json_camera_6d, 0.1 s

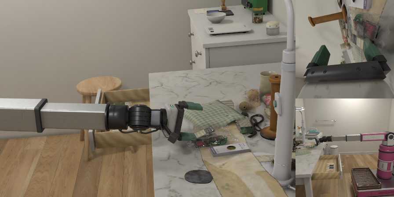R 153 76 1602, 97 8 23, -16 93 33, 94. Camera 856, -8 -92 -37
{"arm": {"position": [0.153, 0.076, 1.602], "rotation": [0.189, 0.353, -0.916, -0.157, 0.932, 0.327], "gripper": 0.094}}

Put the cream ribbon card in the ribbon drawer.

{"arm": {"position": [0.142, 0.081, 1.601], "rotation": [0.190, 0.354, -0.916, -0.159, 0.932, 0.327], "gripper": 0.094}}
